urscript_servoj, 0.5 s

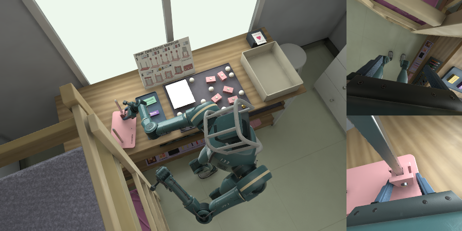R joints 72 17 120 79 -26 -59 -98, 409 -673 50, 60 -36 -71, -52 -85 0, 60. L joints 65 -2 -62 88 61 -115 77, 411 -66 223, 0 0 -100, 0 -100 0, 110. Torso joints 422. Base. Camera 452 250 1800, -17 -37 -91, -84 53 -6
servoj([1.2643, 0.2925, 2.1012, 1.3719, -0.4463, -1.0240, -1.7129]) # right
rq_move(115) # right
servoj([1.1284, -0.0391, -1.0838, 1.5364, 1.0607, -2.0074, 1.3484]) # left
rq_move(0) # left
set_torso([0.422])
set_base([0.000, 0.000, 0.0000])

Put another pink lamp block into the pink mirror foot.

servoj([1.3183, 0.2000, 2.0790, 1.7936, -0.4343, -1.2959, -1.8513]) # right
servoj([1.1280, -0.0392, -1.0845, 1.5360, 1.0602, -2.0065, 1.3481]) # left
set_base([0.000, 0.000, -0.0001])
